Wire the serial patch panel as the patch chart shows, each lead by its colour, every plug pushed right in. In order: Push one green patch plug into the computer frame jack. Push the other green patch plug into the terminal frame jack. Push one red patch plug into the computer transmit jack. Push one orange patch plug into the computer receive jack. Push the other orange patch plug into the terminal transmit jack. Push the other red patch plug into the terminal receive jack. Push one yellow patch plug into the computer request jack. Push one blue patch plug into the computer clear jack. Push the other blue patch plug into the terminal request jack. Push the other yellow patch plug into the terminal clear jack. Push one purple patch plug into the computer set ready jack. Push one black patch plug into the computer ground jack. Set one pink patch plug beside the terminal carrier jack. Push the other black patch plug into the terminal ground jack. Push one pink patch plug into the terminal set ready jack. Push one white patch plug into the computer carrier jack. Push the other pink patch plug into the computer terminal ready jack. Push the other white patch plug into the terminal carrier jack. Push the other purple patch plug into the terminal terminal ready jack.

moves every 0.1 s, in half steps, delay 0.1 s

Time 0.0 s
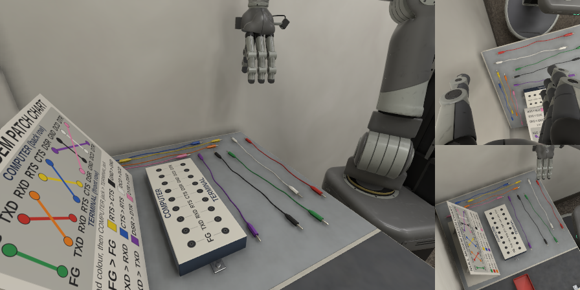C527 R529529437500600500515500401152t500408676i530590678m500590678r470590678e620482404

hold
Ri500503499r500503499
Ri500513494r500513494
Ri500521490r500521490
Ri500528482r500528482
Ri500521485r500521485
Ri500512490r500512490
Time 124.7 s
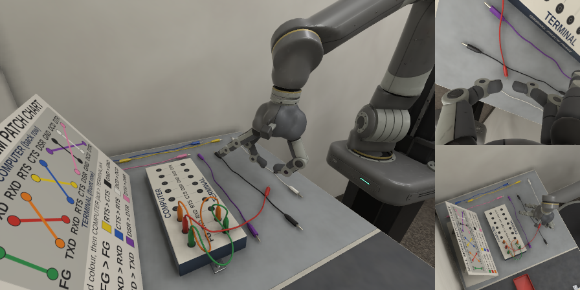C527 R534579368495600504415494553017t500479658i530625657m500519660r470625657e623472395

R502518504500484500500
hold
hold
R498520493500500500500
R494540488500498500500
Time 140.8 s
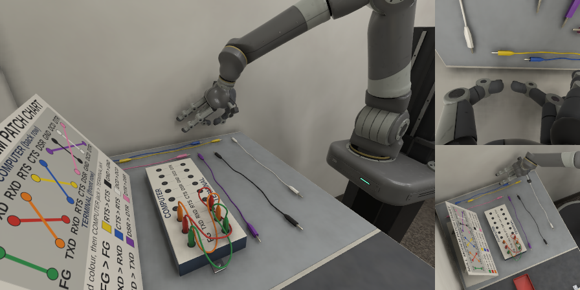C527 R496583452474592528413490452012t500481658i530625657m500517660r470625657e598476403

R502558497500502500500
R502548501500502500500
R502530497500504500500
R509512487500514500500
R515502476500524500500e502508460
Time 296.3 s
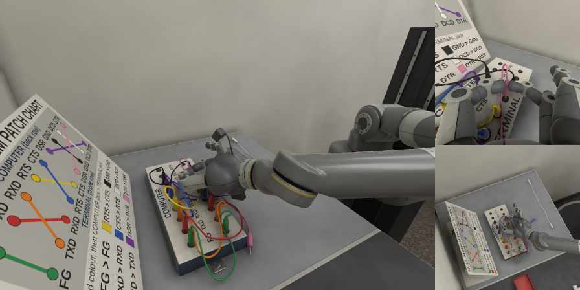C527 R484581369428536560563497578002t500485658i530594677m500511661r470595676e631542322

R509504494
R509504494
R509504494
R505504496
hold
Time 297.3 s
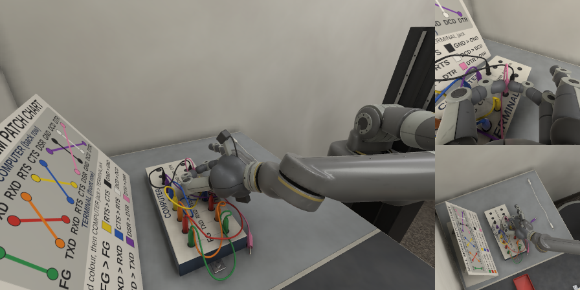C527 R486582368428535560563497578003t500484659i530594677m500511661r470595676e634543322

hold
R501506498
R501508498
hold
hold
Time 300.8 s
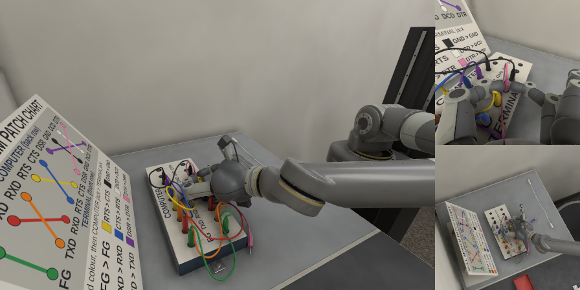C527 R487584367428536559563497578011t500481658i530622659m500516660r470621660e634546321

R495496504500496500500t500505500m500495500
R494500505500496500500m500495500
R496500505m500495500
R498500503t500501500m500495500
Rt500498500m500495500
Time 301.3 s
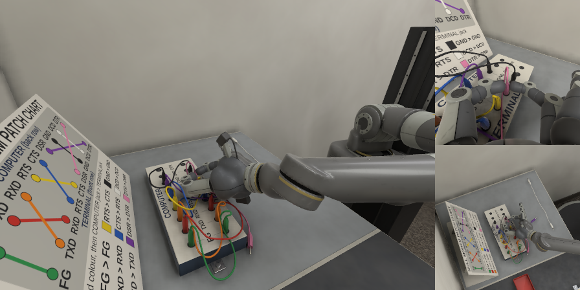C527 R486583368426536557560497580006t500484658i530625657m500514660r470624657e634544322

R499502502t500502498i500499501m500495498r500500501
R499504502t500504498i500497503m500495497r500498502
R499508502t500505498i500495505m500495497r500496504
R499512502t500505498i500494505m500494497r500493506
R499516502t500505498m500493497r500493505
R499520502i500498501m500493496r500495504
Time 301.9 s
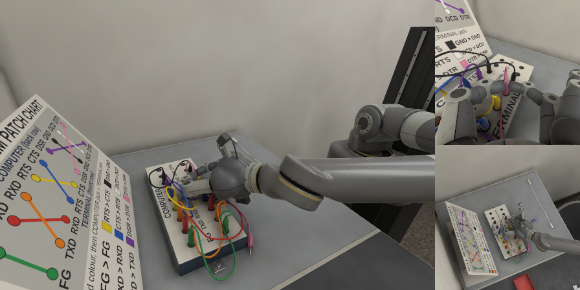C527 R486583368426536557560497580004t500484657i530622660m500512660r470622659e634545322

R499524502t500505498i500497502r500496503
R499524502501500498500t500503499m500496498
R499516504t500504499m500495499r500499501
R498516506
R496514505m500494498
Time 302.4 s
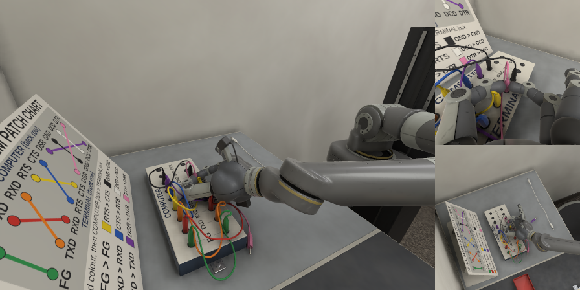C527 R486586368426536557560497580004t500484657i530616664m500512659r470615665e634545322

R494514501t500505498m500493497
hold
R496512505t500506497i500498501m500491496r500499501
hold
Rt500507497i500498502m500490495r500498501
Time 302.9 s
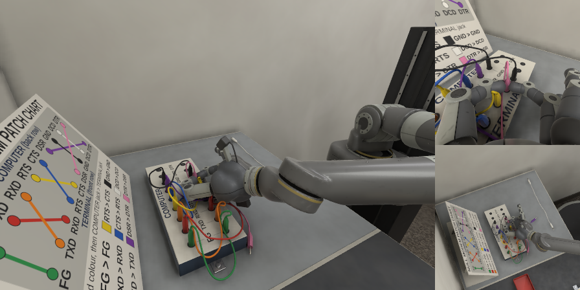C527 R486586368426537556560498580004t500485657i530615664m500512659r470616665e634545322

Ri500499501m500489495r500499500
hold
Rt500507496i500498501m500488494r500499501
Rt500505497i500502498m500492496r500502499
R496510505t500499499i500508494m500500499r500507495
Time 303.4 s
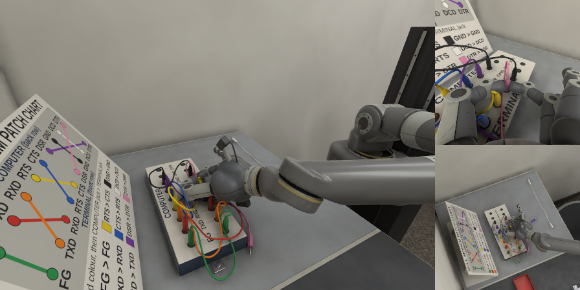C527 R486586368426537556560498580004t500485657i530612666m500512659r470614665e634545322

R496508505t500496500i500511492m500505501r500510492
R498506503t500495501i500509493m500507502r500509492
Rt500495501i500505495m500507502
R499502502t500496501m500504501
R503492500t500497501i500504496m500501500r500501499
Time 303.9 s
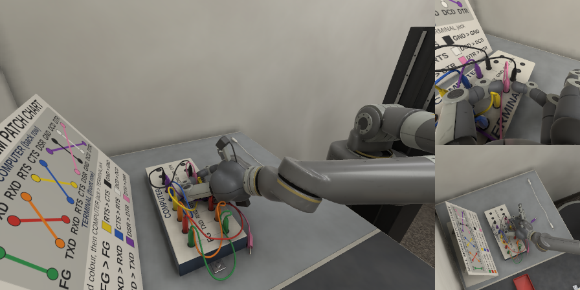C527 R486586368426537556560498580015t500480657i530621660m500518660r470624657e634545322

R510476500i500505496
R522446506t500499501m500499500
R537422517500502497500t500501500
R556414528489508485500e534416527
R571420535480516473500e529402538
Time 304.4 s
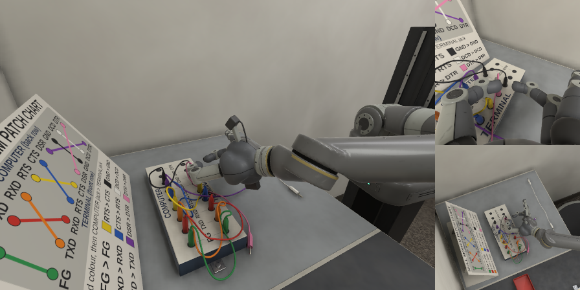C527 R492573370428539557561496579017t500478658i530625657m500518660r470624657e639538324

R587434534473520466500e526388553
R598450529468522462500e520386564
R600470523465522462500e515396568
R600488516464524461500m500501500e509410569
R600504509463524463500e506422566
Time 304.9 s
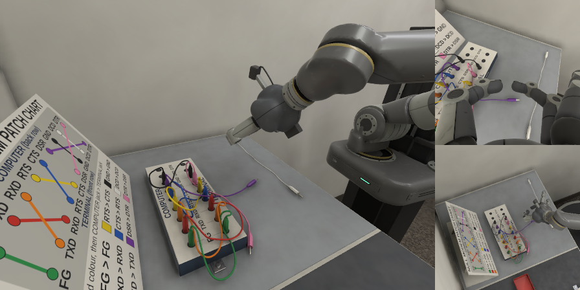C527 R516560378453571553572496570016t500479658i530625657m500518660r470625657e647509339

R600518501461524465500e506432564
R598536495460524466500e504444560
R592552485459522468500
R581568477460522471500
R567580469462520475500
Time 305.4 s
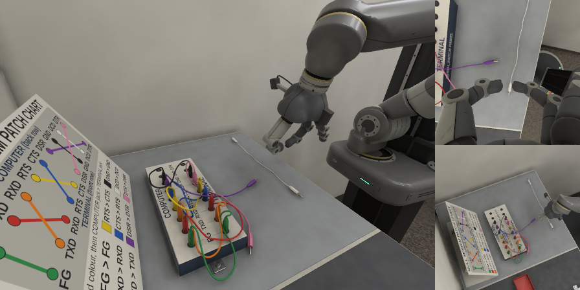C527 R546569376491597524584495553017t500479658i530625657m500519660r470624657e650492356

R543572472471514482500t500499500e478478524
R521556481481508489500
R509530491490504493500
R502508497
hold
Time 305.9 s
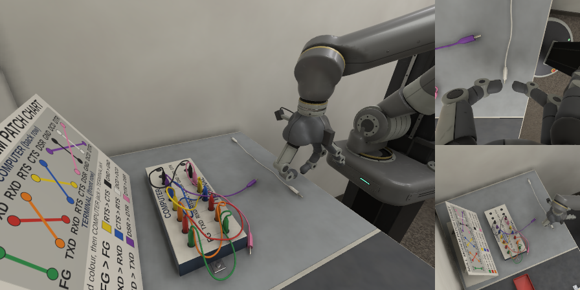C527 R554584370504600505589494546017t500478658i530625657m500519660r470624657e646487360

hold
R496518505
R493538510
R492552511
R493556510
R496544505
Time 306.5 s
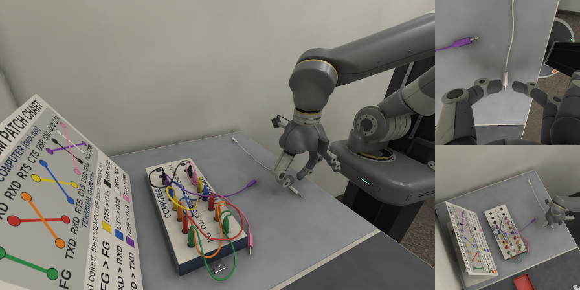C527 R553591372505600505588493546017t500478658i530625657m500519660r470624657e642489358

R500528503
R502512501499500502500
hold
hold
Rt500504501m500496500
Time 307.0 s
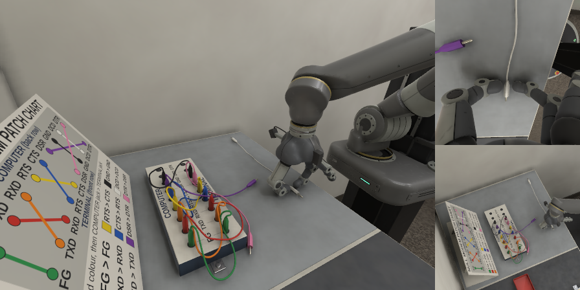C527 R553598373504600504589494546017t500478657i530625657m500519660r470624657e640490355

Rt500505501m500495500
Rm500495500
R502502501t500504500m500495500
Rt500504500m500495500
Rm500498500
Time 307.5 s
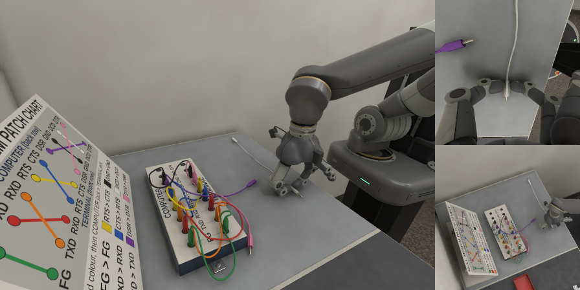C527 R553598372504600504589495546008t500482658i530625657m500514660r470624657e640490355

Rt500499500i500499500m500498499
Rt500501498i500497502m500495497r500497503
Ri500494505r500495505
Rt500503499i500494505r500493506
Ri500494505r500492506
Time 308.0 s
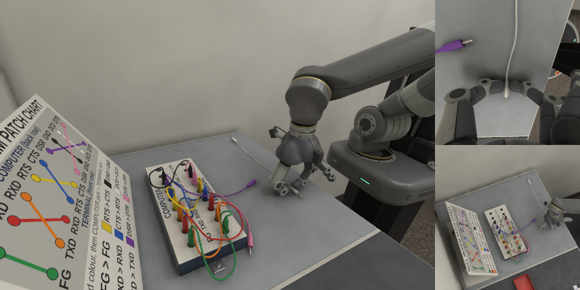C527 R553598373504600504589494546006t500483657i530622659m500512660r470623658e640490355

Ri500493505r500496504
Ri500494505r500495504
Ri500494504r500495504
hold
Ri500497502r500499501
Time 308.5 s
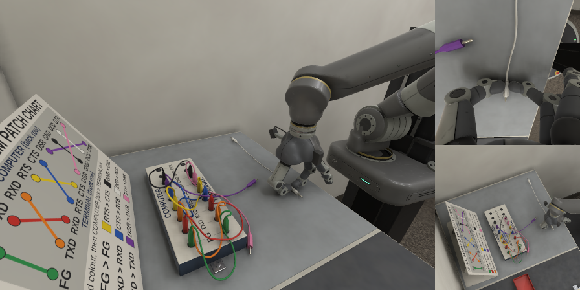C527 R553598373504600504589494546005t500483657i530613666m500512660r470614666e640490355

hold
hold
R499492502i500501499r500503497
R495480506500498500500i500503498r500504496e498488513
R483466520500490500500m500496499r500504497e487478528
R469456532500480500500t500503498i500501500m500495498r500497502e477472538
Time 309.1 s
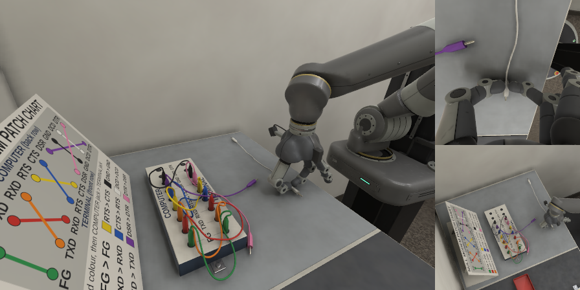C527 R552596373504600505588494547004t500484657i530611667m500511659r470614665e640489357

R461456541501466498500i500497502m500494497r500493505e468464551
R458460544501452498500t500504498i500495503m500493497r500496503
R458466541501446498500t500505498i500497502r500496503
R460470538500446500500i500497502m500492496r500497502
R461474536500448500500t500506497m500491495r500498501
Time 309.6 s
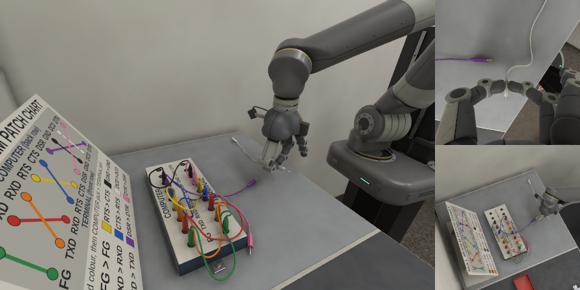C527 R542585384503600506565493575003t500484658i530609669m500511660r470612667e631480371

R462476535501448498500t500507497m500490495
R462478532501446498500t500507496i500498501m500489494r500499500
R463478530500446500500t500508496i500498501m500488494r500497502
R463480530500448500500
R463482527500448500500t500509495i500498501m500487492r500496502
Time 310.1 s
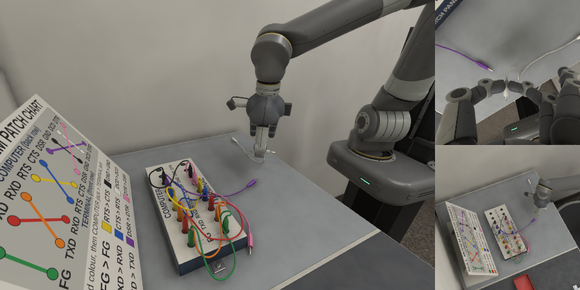C527 R531578393501600507519493598003t500484658i530606670m500511660r470608669e623474386

R461482526500446500500i500497502m500486492r500496502
R461482526500446500500
R458482524500446500500t500510494i500496502m500484491r500497502
R457482521500446500500
R456484520500446500500t500511493i500496502m500483489r500496502
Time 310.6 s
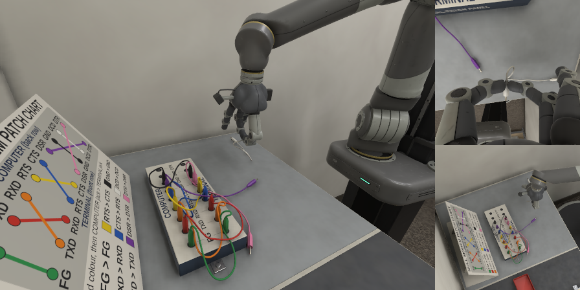C527 R521574400498600507472493596003t500484658i530604672m500510660r470604672e616473391

R454486516500446500500
R449488510502448501500t500512493i500496502m500482488r500496502
R446490503502448501500i500496502r500496502
R444492496500446500500
R441496492497446500500
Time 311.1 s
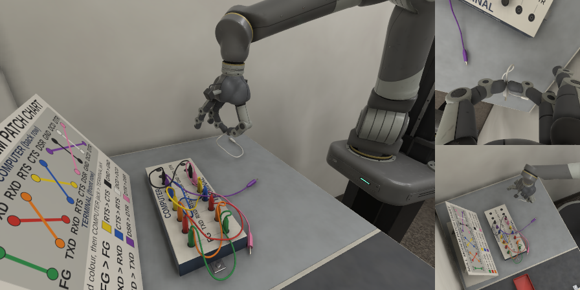C527 R507569404495600506424492565002t500484658i530598675m500510661r470598675e605476391

R442500488489450505500i500498501m500481488r500498501
R443500486479454509500
R443500483467460511500
R443504476460468511500
R442504468452482512500
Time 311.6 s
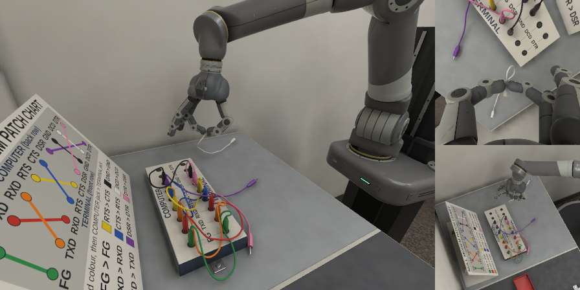C527 R490569400491599488403494524002t500484658i530596676m500510661r470596676e592481394

R444504462446494510500
R446504458444500509500e449526530
R450504454443502510500e452530529
R453506449443502510500
R452510447444502509500
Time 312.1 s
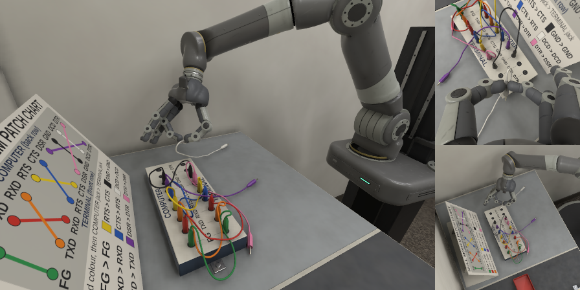C527 R475570388486580442402495518002t500484658i530595676m500510661r470595676e577488403

R450520439444502509500
R454530434449502510500
R466534448466502505500
R480534466
R494522481
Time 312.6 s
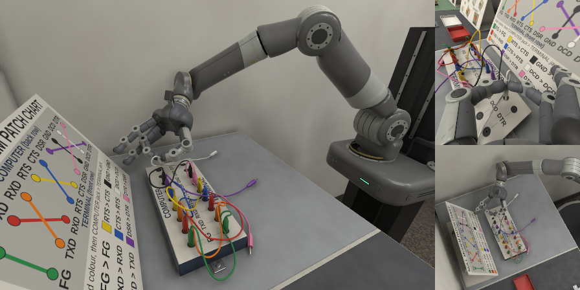C527 R462575372481547414402496520002t500484658i530595676m500510661r470595676e562501409

hold
hold
R501500498
hold
hold
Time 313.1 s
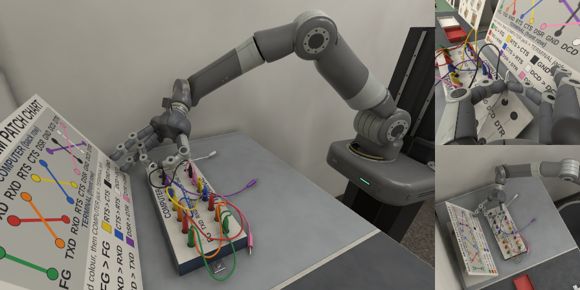C527 R461578369480546413402496520002t500484658i530595676m500510661r470595676e561502409

hold
R500508503t500510494i500499500m500484490r500499500
R500516503t500509494m500486491
R499516502t500508495m500487492
R500510500t500509495
R502506501t500508496m500487493
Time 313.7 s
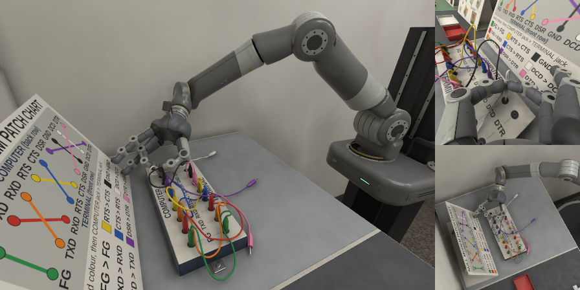C527 R461580370480546413402497520002t500484658i530594676m500510661r470594676e560504409

R500506503m500488493
R501504506
R500502510
R501502513500500500500
R501502513
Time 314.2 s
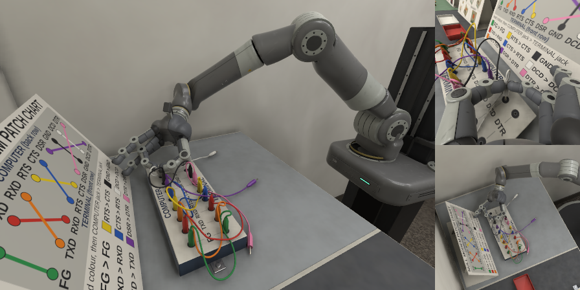C527 R461581370480545413402497520002t500484659i530594676m500510661r470594676e560504409

R500500510t500507496m500489494
R500500510
R502500511
R502500511
R500502510
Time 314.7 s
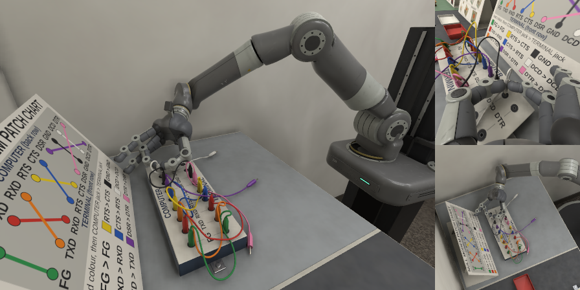C527 R462581373480545413402497520003t500484659i530594676m500510661r470594676e560504411

R500504510
hold
hold
hold
hold
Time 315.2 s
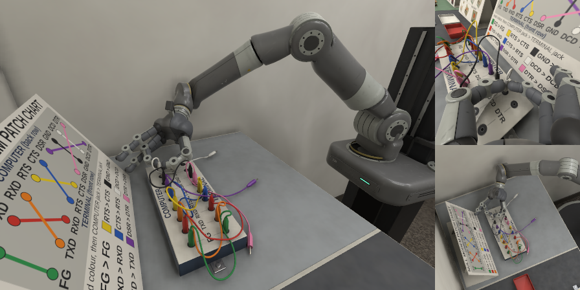C527 R462582374480545413402497520003t500484659i530594676m500511661r470594676e559504411

hold
R499502504t500513491i500505498m500480487r500505498
R500504507t500520486i500506497m500470477r500506497
Rt500524482i500503499m500466471r500503499
Ri500499500m500465471r500499500
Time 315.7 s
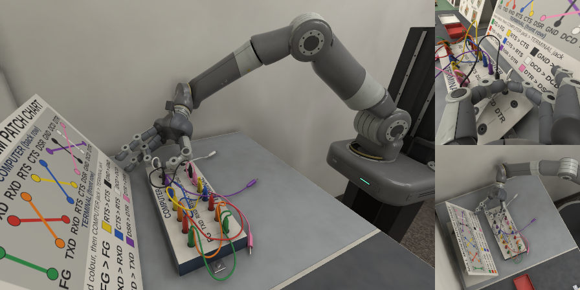C527 R462582374480545413402497520003t500484659i530596676m500511661r470596676e559504412

R499504504i500497502r500497501
R499506504r500497501
R499508504
R499510504
R499514504
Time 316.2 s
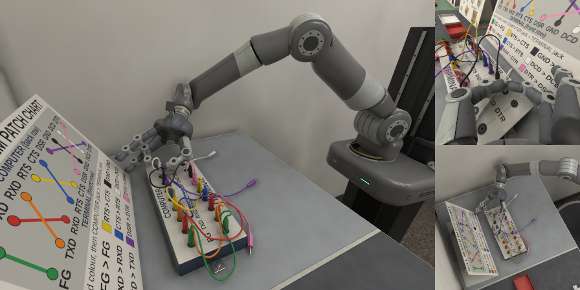C527 R462582375480545413402497520003t500484660i530596676m500510661r470596675e559504412

R499514504
R499520504
R499522504
R499526504
R499524504
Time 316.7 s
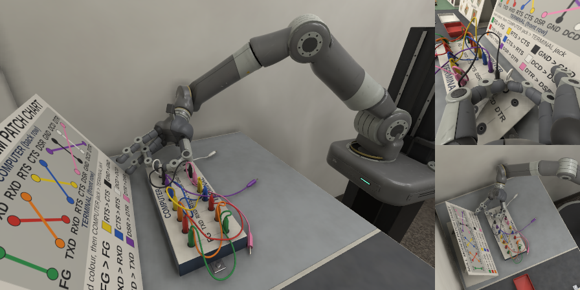C527 R462584375480545413402496520003t500484659i530596676m500510661r470596675e558505412

R498524506
R495526506
R498526506
R502526504
hold
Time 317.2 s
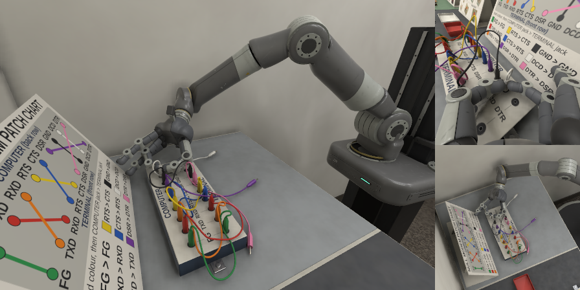C527 R462585375480544412402496520003t500484659i530596676m500510661r470596675e558506412

R499526504
hold
R498526506
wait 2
R498520506t500513492m500480487e496506492
R499514504t500499500m500499500
R499510504t500498500m500501500
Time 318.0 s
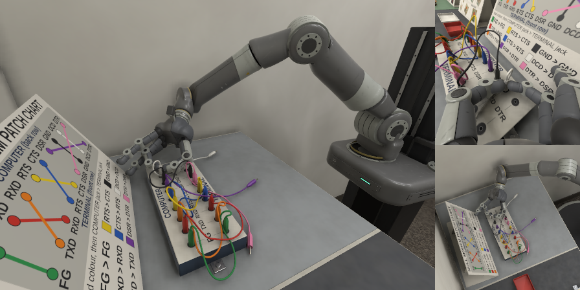C527 R462585375480544413402496520003t500484659i530596676m500510661r470596675e558506411

R499504504t500497500m500503500
Rt500496500m500505500
R500492497t500494499i500508496m500509500r500508496
R501486498t500496499i500517490m500506499r500518490
R509472501t500500499i500517490r500520488
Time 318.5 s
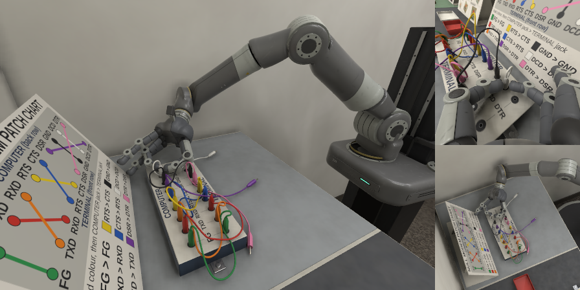C527 R462585376480545413402497521009t500480659i530596676m500513661r470596675e558505411

R529452504506500499500i500516489r500519488
R550438506514500498500i500514489r500512491
R565442503531500495500i500511491r500509493
R567456499546504491500t500499500m500501500
R562468496551512488500i500504497r500503497
